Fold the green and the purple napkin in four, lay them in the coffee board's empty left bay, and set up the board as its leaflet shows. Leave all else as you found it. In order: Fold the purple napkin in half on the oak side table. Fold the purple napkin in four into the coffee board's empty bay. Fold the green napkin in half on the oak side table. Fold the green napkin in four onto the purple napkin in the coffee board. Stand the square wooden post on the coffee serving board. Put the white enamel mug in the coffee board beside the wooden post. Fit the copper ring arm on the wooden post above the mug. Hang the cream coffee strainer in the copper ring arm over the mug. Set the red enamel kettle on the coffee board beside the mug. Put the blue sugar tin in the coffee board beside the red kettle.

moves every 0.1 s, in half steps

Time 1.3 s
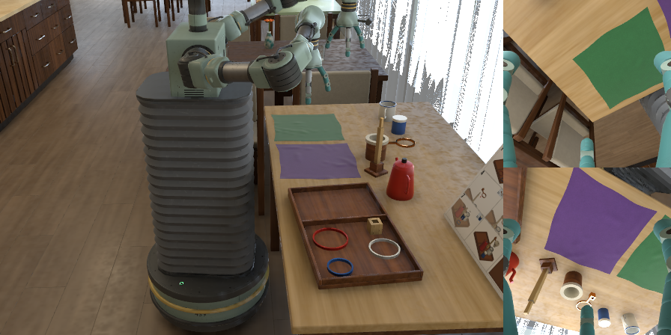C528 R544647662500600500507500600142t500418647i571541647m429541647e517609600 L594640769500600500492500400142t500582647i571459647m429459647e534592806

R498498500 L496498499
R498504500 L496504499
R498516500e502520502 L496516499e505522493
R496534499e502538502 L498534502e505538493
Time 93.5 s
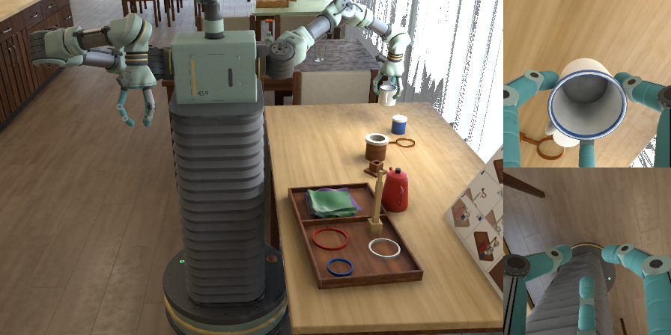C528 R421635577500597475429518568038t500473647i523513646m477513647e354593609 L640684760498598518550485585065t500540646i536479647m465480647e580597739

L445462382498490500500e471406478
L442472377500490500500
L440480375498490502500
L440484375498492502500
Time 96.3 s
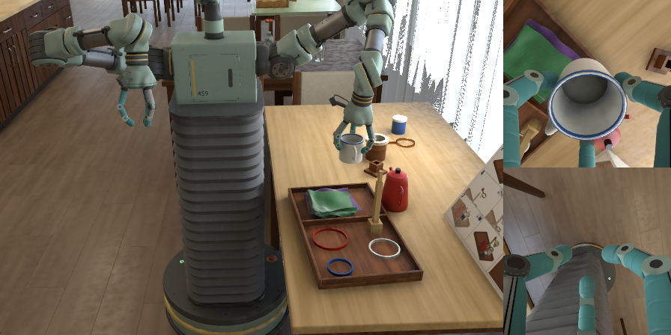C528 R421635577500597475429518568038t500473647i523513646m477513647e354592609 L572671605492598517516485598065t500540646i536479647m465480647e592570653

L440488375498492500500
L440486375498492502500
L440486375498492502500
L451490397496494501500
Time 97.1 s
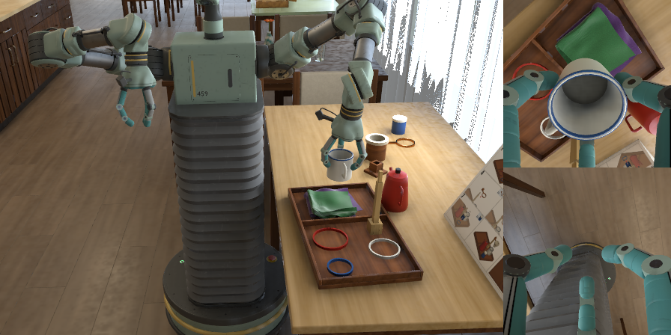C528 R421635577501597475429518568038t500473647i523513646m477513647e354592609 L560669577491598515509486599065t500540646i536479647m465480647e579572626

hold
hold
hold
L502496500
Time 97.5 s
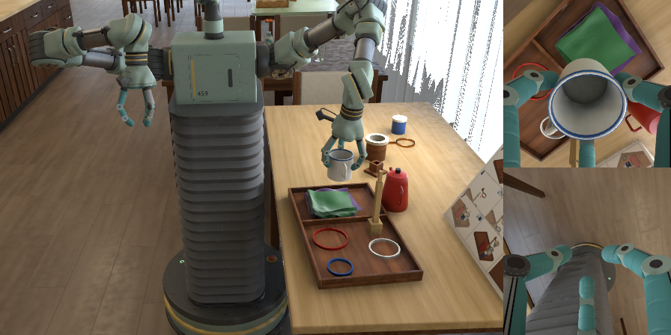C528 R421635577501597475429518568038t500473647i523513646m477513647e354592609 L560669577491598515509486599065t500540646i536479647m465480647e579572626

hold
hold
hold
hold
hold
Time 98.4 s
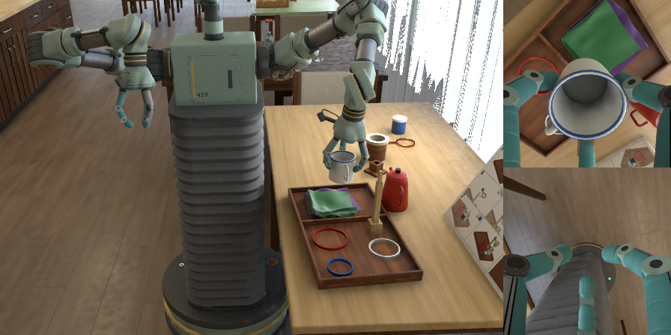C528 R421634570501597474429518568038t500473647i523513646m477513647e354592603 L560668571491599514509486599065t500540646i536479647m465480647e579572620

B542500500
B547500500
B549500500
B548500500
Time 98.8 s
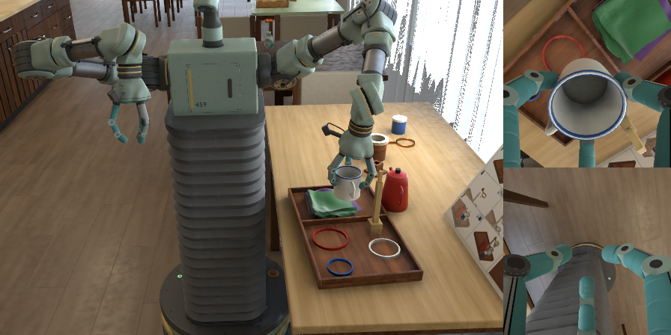C528 R421635549500597475429518568038t500473647i523513646m477513647e354592584 L561669549490598515509485598065t500540646i536479647m465480647e580572601

B544500500
B539500500
B532500500
B523500500
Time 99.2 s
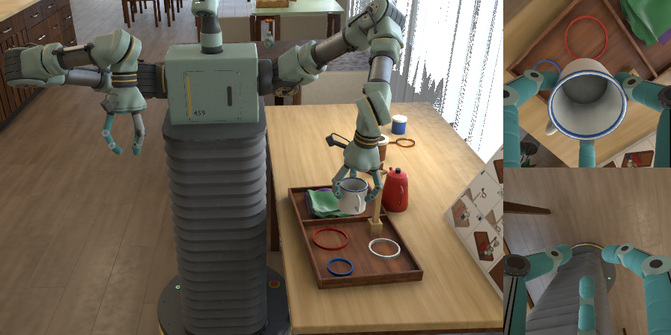C528 R422635533500597475429518568038t500473647i523513646m477513647e355592568 L561669534490598515509485598065t500540646i536479647m465480647e580572585

B513500500
hold
hold
hold
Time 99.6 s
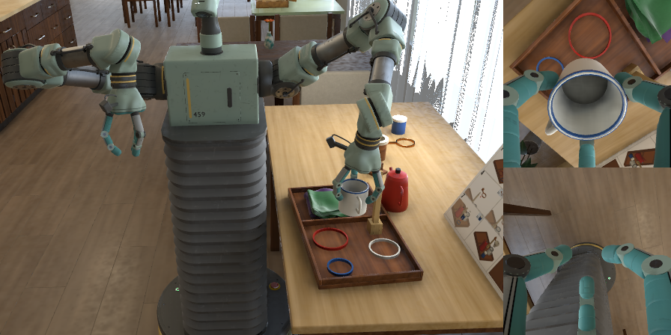C528 R422635533501597475429518568038t500473647i523513646m477513647e355592564 L561668533490598515509486599065t500540646i536479647m465480647e581572582

hold
hold
hold
hold
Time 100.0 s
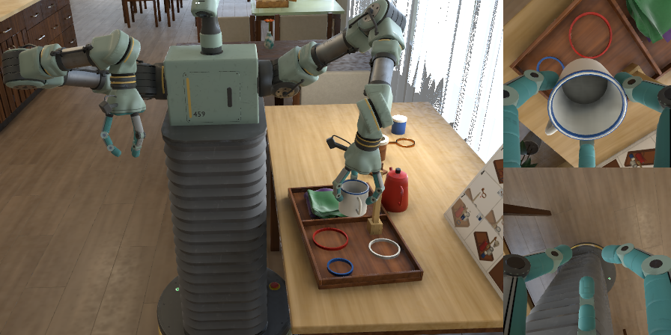C528 R422635531500597475429518568038t500473647i523513646m477513647e355592564 L561669532490598515509485598065t500540646i536479647m465480647e580572581

hold
hold
L537518507
L578542506
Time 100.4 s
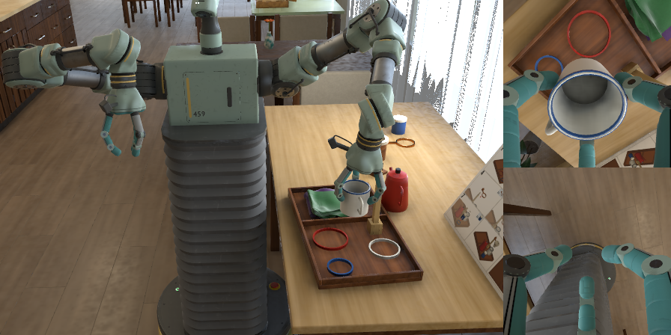C528 R421635532501597475429518568038t500473647i523513646m477513647e355592564 L564670533491598515509486599065t500540646i536479647m465480647e581572582

L608562506
L612568507
L594582509
L569594509
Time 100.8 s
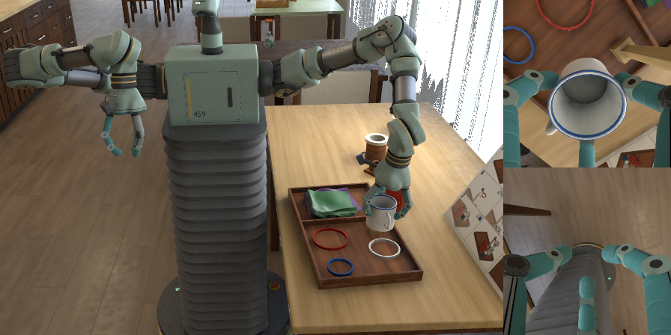C528 R422635532500597475429518568038t500473647i523513646m477513647e355592564 L582684534490598515509486598065t500540646i536479647m465480647e588582582

L537594507e520570474
L516582504e512562473
L502552502
R498498502 L498524502
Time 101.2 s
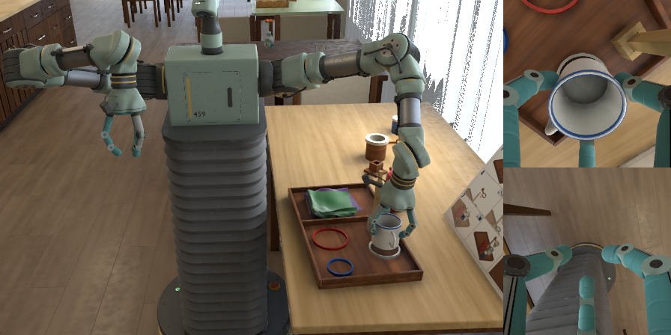C528 R422635532500597475429518568038t500473647i523513646m477513647e355592564 L586698534490598516510485598065t500540646i536479647m465480647e592592579

hold
hold
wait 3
L496494501
hold
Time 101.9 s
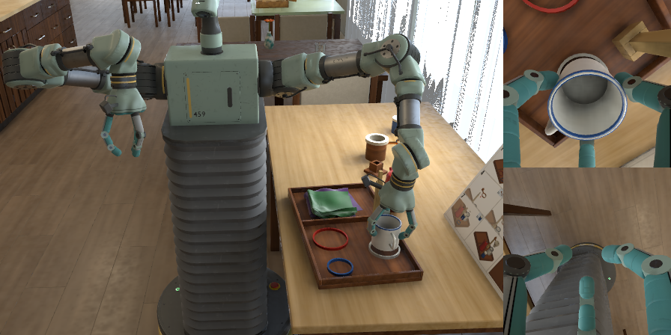C528 R422635532500597475429518568038t500473647i523513646m477513647e355592564 L585698534490598515509486599065t500540646i536479647m465480647e592593579

hold
L497494504
hold
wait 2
L500502502
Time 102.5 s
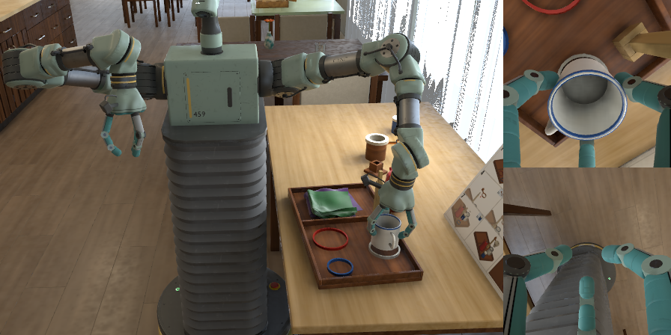C528 R422635532500597475429518568038t500473647i523513646m477513647e355592564 L585698534490598515509486599065t500540646i536479647m465480647e591593579

L500506502
L500510500498500500500t500487498i483512495m517510495
L500510500
L500510500
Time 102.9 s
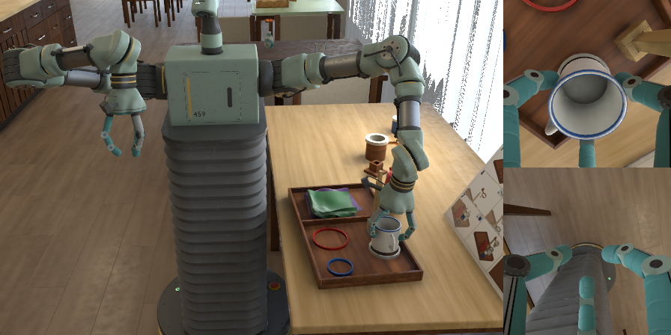C528 R422635532500597475429518568038t500473647i523513646m477513647e355592564 L586700534491598515509486599065t500540647i536480647m465480647e592594578

L500510502
L500510502
L498510502
L498510502
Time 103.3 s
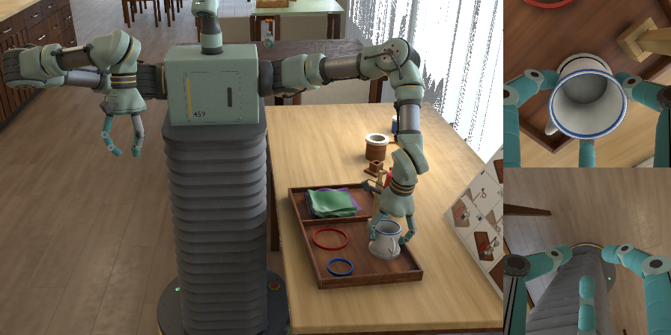C528 R422635532500597475429518568038t500473647i523513646m477513647e355592564 L586702534491598515509486599065t500540647i536480647m466480647e592596577

L498510502
L499510504
L499508504
L497494504
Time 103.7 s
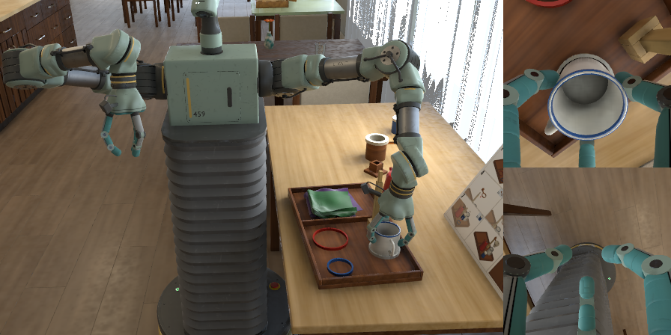C528 R422635532501597475429518568038t500473647i523513646m477513647e355592564 L586704533491599514509487599065t500540647i537480646m466480646e592597577

hold
hold
L500496502
Lt501486496i482510495m515510495
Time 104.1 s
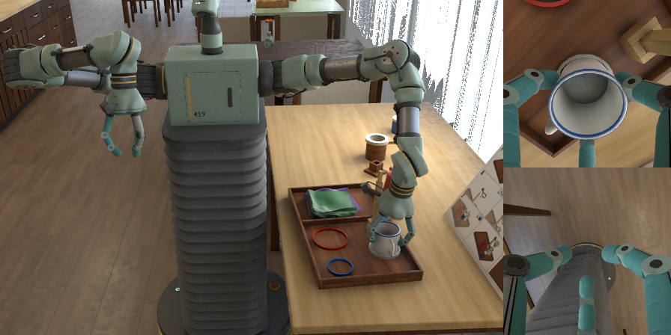C528 R422635532500597475429518568038t500473647i523513646m477513647e355592564 L586703534490598515509486599065t500540647i537480646m466480646e592596577

hold
Lt500493498i491505498m508505498
Lt500500501i500501500m501500500
Lt500502500i502500500m499499500
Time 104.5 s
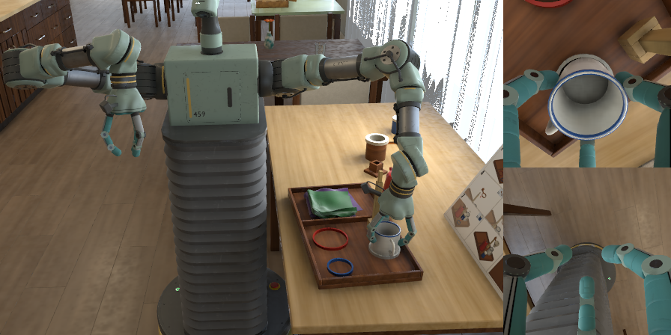C528 R422635532500597475429518568038t500473647i523513646m477513647e355592564 L586703534491598514509486599067t500541647i537480647m465480646e592596577

Lt500503500i503499500m498498500
Lt500503500i503498500m497498500
Lt500508500i506496500m494496500
Lm493496500
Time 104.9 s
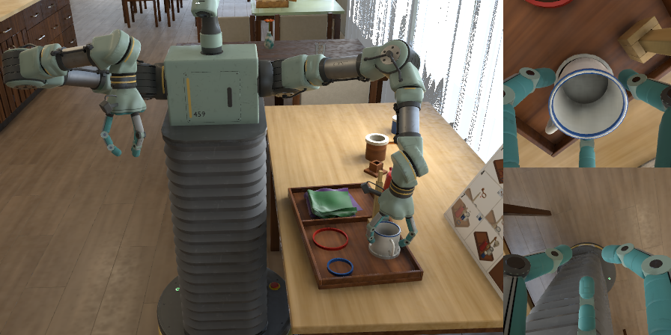C528 R422635532500597475429518568038t500473647i523513646m477513647e355592564 L586703534491598514509486599078t500547647i542477647m461477646e592596577

Li503497500
hold
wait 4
L498494502
L498478502
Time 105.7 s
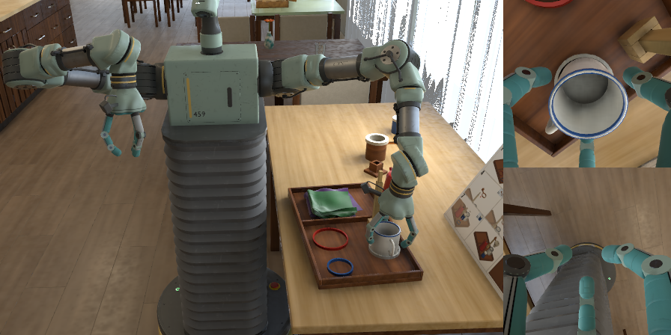C528 R422635532500597475429518568038t500473647i523513646m477513647e355592564 L586703534491598514509486599085t500551647i543475647m457475646e592596577

L498448502
L499416504500510502500
L500388502501526504500
L500378516505546507500
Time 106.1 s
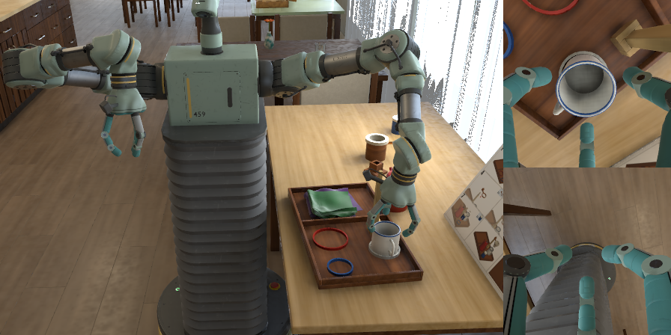C528 R422635532500597475429518568038t500473647i523513646m477513647e355592564 L586692534490598515515487598085t500551647i543475647m457475646e591589581

L503380537507564509500
L507402570508574513500
L513430601510576515500e524466574
L518458623510574515500
